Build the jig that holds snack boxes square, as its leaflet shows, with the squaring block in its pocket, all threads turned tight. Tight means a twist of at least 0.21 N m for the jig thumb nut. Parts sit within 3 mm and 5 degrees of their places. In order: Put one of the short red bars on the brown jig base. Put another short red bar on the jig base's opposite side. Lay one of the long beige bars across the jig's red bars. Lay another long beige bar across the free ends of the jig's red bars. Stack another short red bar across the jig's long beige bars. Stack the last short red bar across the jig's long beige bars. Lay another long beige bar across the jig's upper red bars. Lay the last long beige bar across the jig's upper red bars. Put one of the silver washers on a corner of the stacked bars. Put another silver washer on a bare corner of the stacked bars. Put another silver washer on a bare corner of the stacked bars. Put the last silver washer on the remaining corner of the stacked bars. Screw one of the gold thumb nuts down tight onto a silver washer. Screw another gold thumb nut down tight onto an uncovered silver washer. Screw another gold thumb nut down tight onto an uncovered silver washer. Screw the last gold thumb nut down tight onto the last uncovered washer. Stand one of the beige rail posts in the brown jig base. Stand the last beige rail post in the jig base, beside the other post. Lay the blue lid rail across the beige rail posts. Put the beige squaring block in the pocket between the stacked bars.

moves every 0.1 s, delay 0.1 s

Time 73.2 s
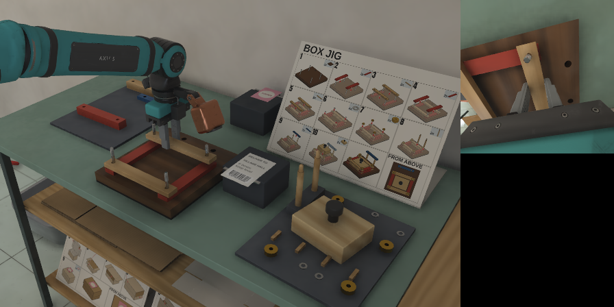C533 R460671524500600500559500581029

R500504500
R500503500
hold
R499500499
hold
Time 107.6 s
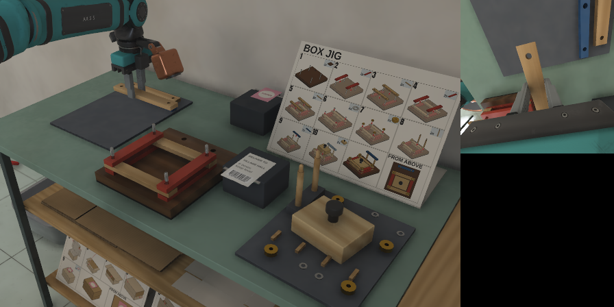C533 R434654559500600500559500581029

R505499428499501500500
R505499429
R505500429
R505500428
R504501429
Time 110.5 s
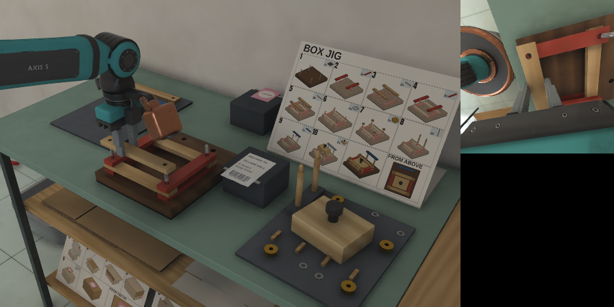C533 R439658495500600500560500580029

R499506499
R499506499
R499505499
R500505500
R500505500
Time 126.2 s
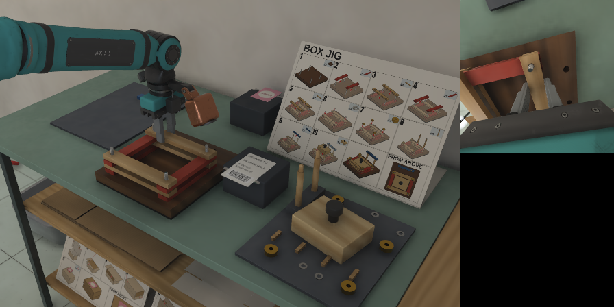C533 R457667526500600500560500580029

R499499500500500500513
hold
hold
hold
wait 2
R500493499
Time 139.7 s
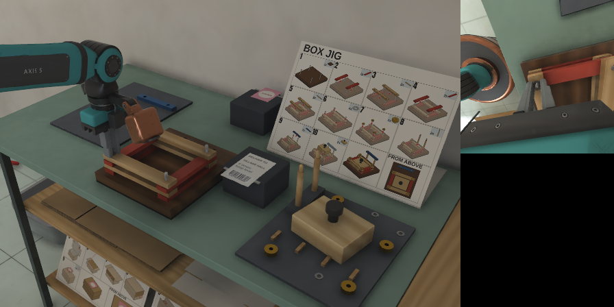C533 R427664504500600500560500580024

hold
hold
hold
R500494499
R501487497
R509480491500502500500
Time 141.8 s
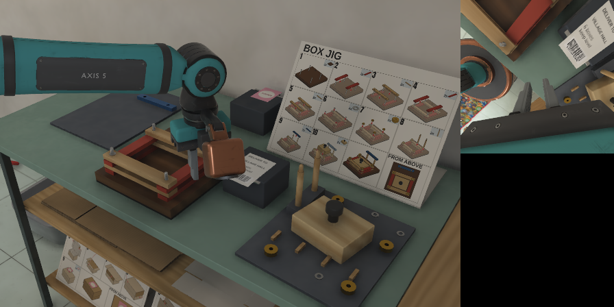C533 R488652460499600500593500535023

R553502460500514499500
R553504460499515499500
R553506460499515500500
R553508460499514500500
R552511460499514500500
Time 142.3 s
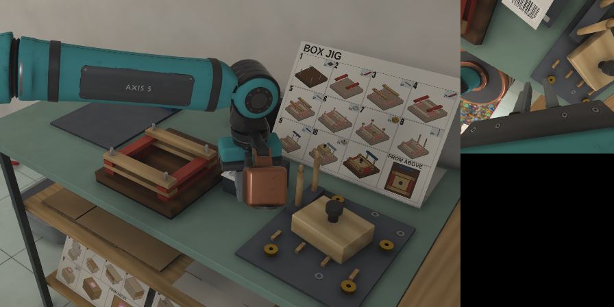C533 R512654443499600501599501515023

R551514461499514499500
R550518462499514499500
R548523463500513499500
R542530468500511499500
R534535474500509499500
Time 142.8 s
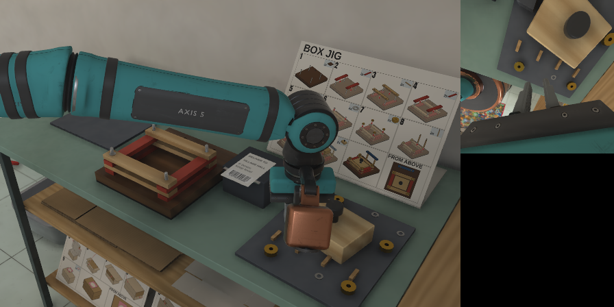C533 R533663427499600501600501495023

R523535482499507499500
R514532488
R507524494
R503516497500501500500
hold
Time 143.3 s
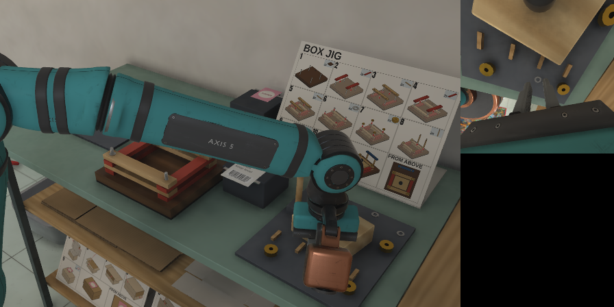C533 R541676422500600500599500489023

R499502499
hold
hold
R499499500
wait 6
R498500500
R498501499
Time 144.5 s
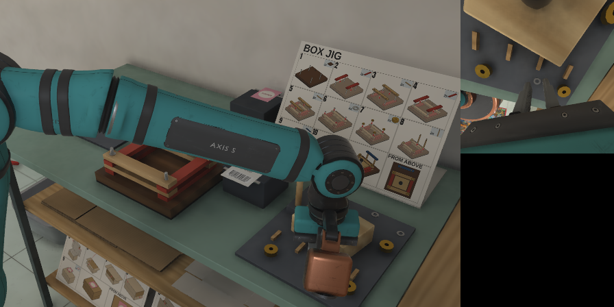C533 R541677422500600500599500488023

R498503499
R499504498
R499505499
R499505499
R499505500
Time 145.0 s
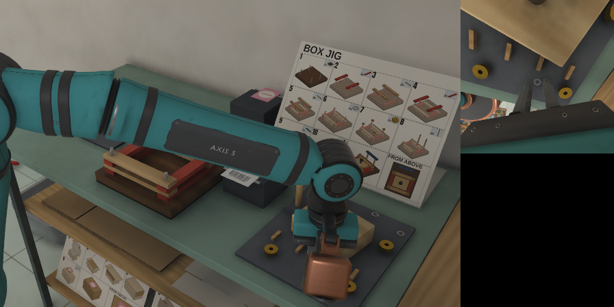C533 R540679421500600500599500488023

R499505500
R499504500
R499503499
hold
R499500499
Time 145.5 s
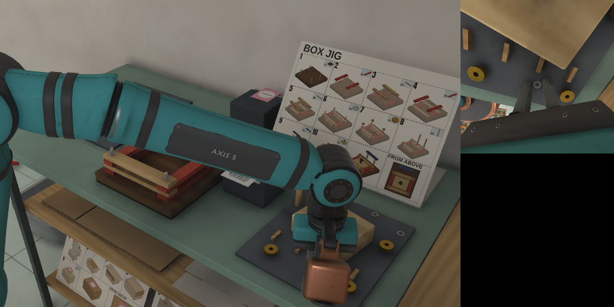C533 R540682421500600500599500488023

hold
R499499500
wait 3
R499499500500500500477
hold
hold
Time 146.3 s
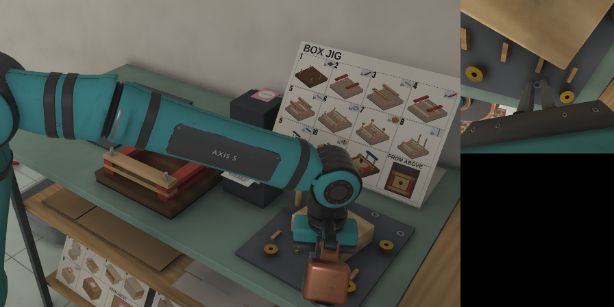C533 R541682421500600500599500488014

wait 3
R498493500
R497486500
R494473503
R488463507500499499500
R477458516500498499500
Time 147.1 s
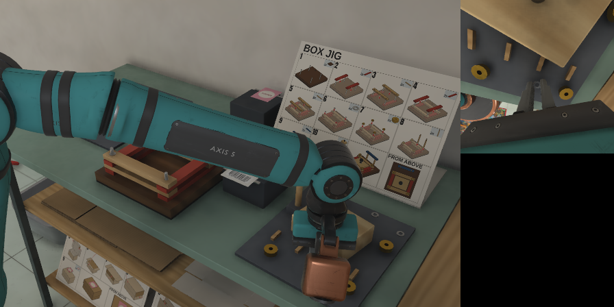C533 R540677422500600500599500488014

R466459524500496500500
R457465530500496500500
R453471534500495501500
R450477535501495500500
R448482537501495501500
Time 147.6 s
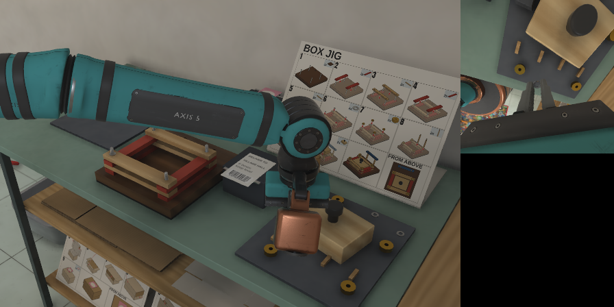C533 R524661433500600499600500494014

R447486537501495500500
R446489538500495500500
R446490538500495500500
R446492538500495501500
R446493538501495501500
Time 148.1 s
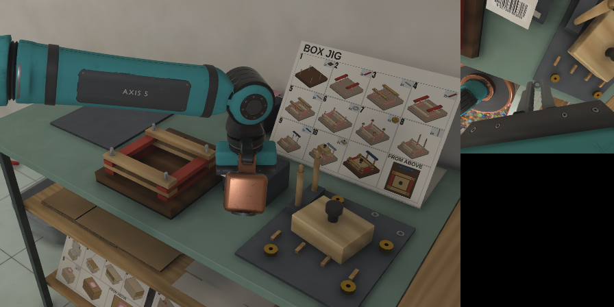C533 R501656450501600499600499501014

R447493538501495501500
R446494538501494501500
R447494538501494500500
R449496537501495500500
R453496534501496500500
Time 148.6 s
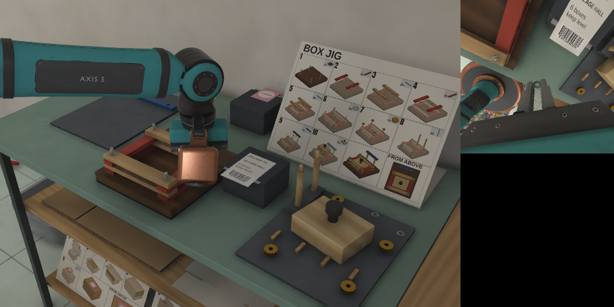C533 R481654464500600499600500508014

R460498528501496501500
R467499523
R477501516500498501500
R485502510
R492502505
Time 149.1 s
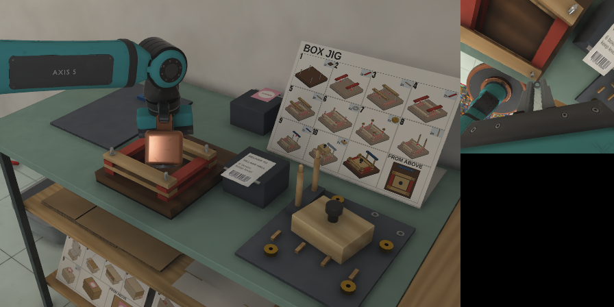C533 R463654477500600500599500514014

hold
R499499500501499500500
hold
hold
hold
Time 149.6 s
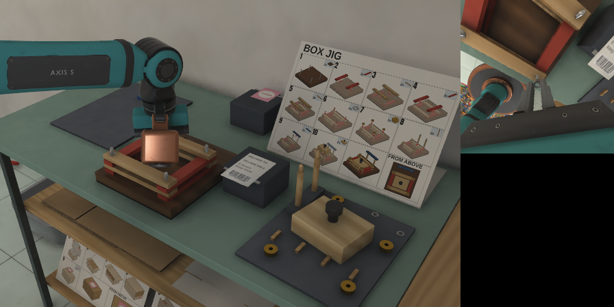C533 R462654478500600500599500515014

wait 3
R499500499
R499502499
R499504499
R499505500
R499505500
R499505500
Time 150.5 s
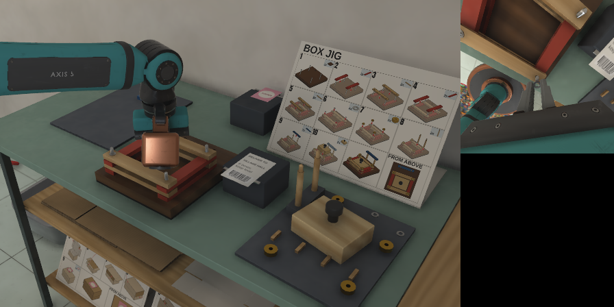C533 R462656478500600500599500515014

R499505499
R499505499
R499505499
R499505499
R499504499
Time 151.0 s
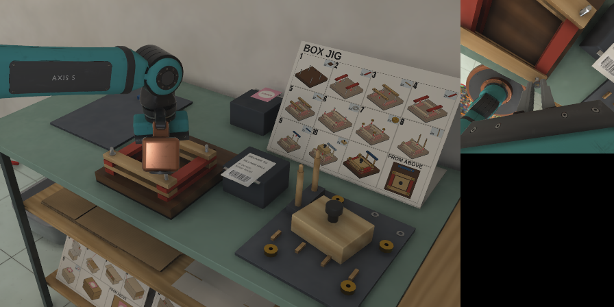C533 R462659478500600500599500515014

R499502500
R499501500
R499501500
R500501499
R500501499
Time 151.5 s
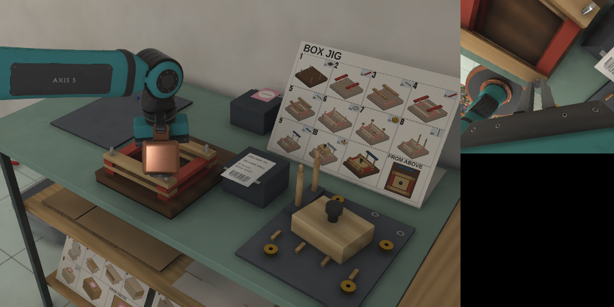C533 R462660478500600500599500515014

R499502499
R499502500
R499502500
R499503500
R499504499
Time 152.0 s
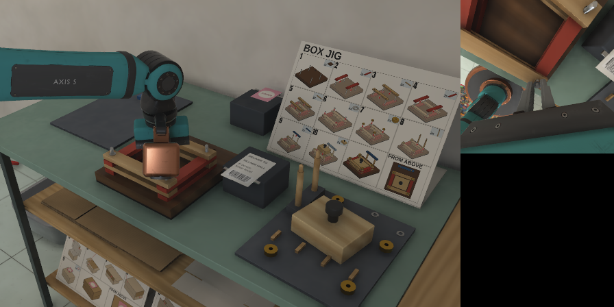C533 R462661478500600500599500515014

R499505499
R499505499
R499505499
R499504499
hold
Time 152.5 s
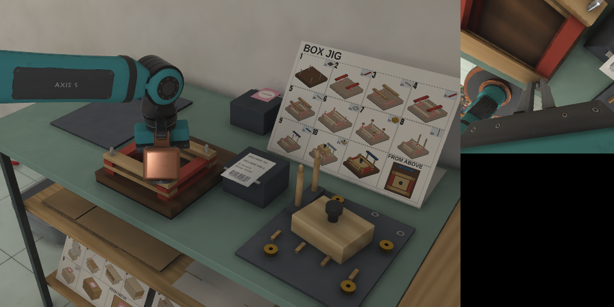C533 R462664478500600500599500515014

hold
hold
R500499500500500500510
R500499500500500500509
hold
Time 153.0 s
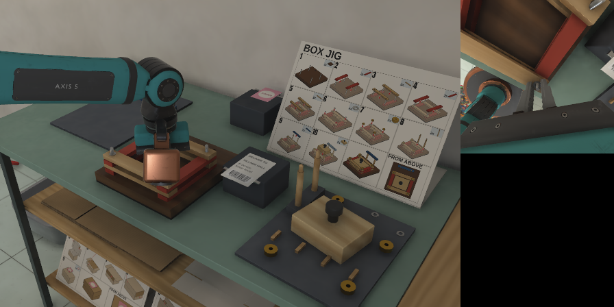C533 R462664478500600500599500515024

hold
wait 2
R499493499
R500486499
R504473499
R512463498500499500500
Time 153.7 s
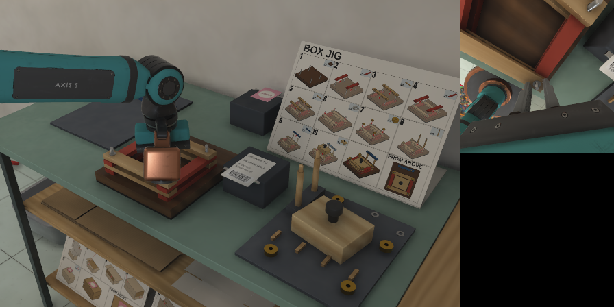C533 R463662478500600500599500515023

R527458497500498500500
R542460495500496500500
R554467494500495500500
R561475494500495500500
R564482493500495500500
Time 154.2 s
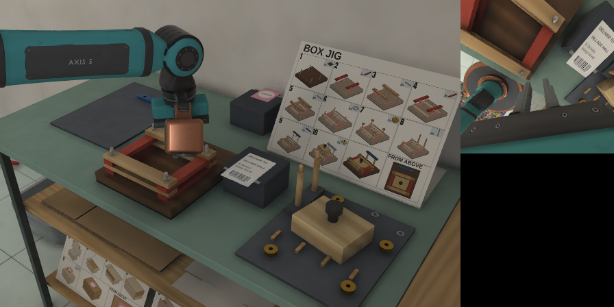C533 R478646476500600501598500519023

R565487493499495499500
R566491492499494499500
R567493493500494499500
R567496493500494500500
R567497493500494499500
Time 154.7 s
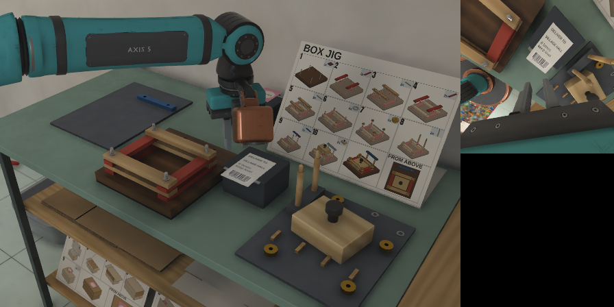C533 R507641474499600500596501528023

R566499493500495499500
R566501493500495499500
R566504493500495499500
R566506493500494499500
R565510493500494499500
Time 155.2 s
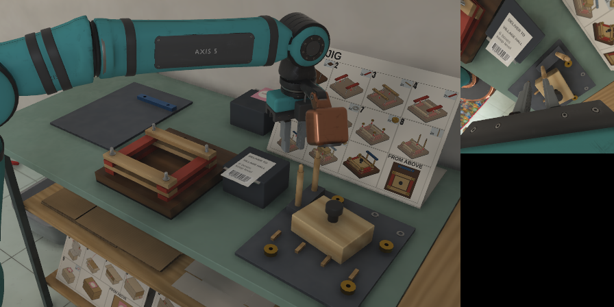C533 R536642471499600500593501536023

R564514493500494499500
R562521493500495499500
R559527494500495499500
R553535495500496500500
R547542495500496500500
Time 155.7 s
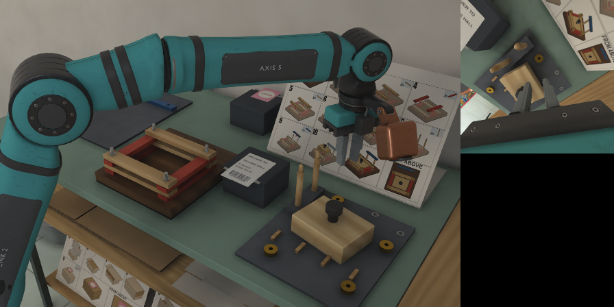C533 R564651469500600500590500544023

R537547496500497499500
R526548497500498499500
R515544498500499499500
R508537498
R503526499
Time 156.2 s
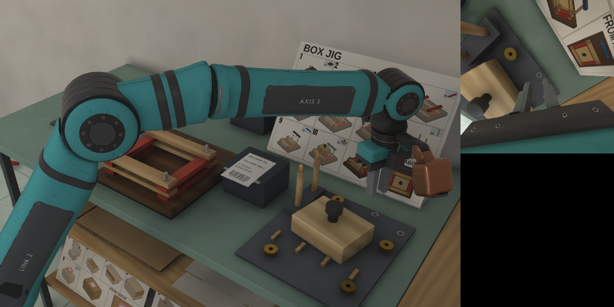C533 R577669468499600500588501547023

R501516499
R499507500
hold
R499499500
hold
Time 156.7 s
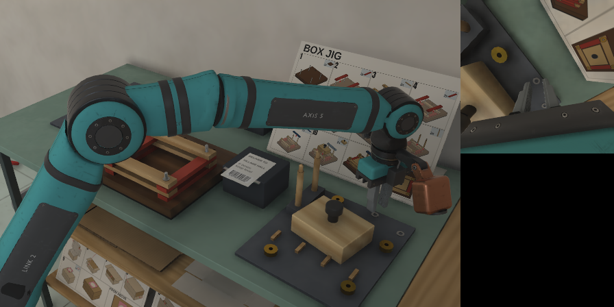C533 R579677467500600500588500547023

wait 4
R499499499
R499501499
R499504499
R499505499
R498505499
R498505499
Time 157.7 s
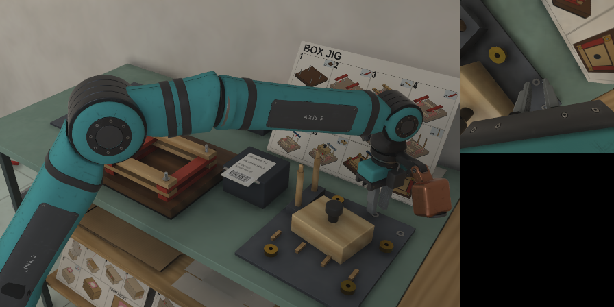C533 R579679467500600500588500547023

R498505499
R499505500
R499504500
R499502500
R499501499
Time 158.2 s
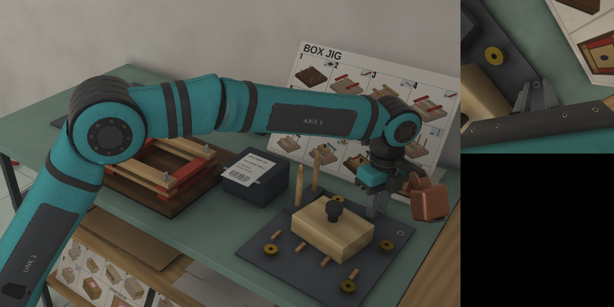C533 R578682467500600500588500547023

hold
hold
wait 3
R499498500500500500477
hold
hold
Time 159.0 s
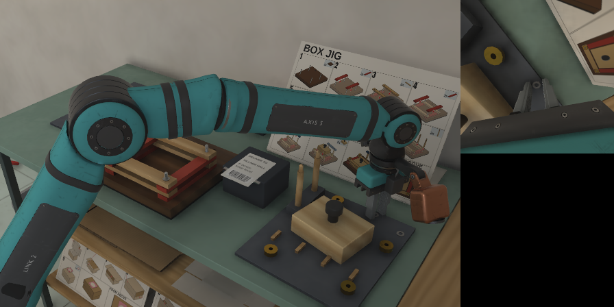C533 R579682467500600500588500547015

hold
hold
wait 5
R498492500
R498485500
R496470501
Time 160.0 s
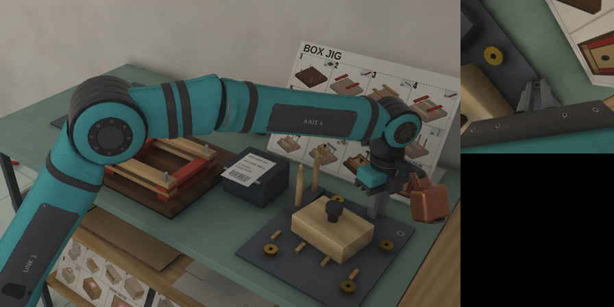C533 R578681467500600500588500547014

R494458502
R487447506
R479441510
R469442515
R461446519
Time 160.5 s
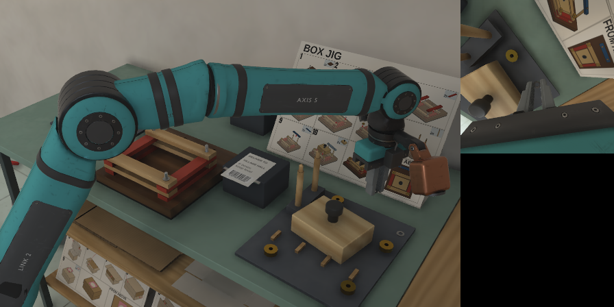C533 R574662470500600500588500547014

R453455523
R448462525
R444469528
R441474529
R439480530
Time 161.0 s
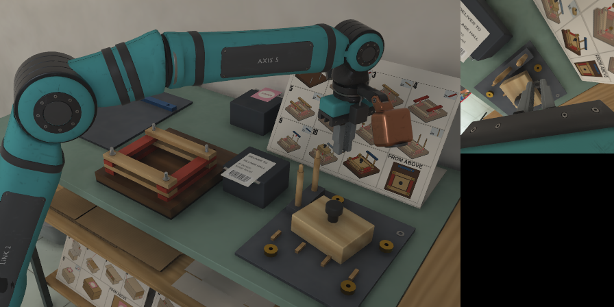C533 R553644480500600500588500547014

R439484530
R438488530
R438490531
R437493531
R437495531
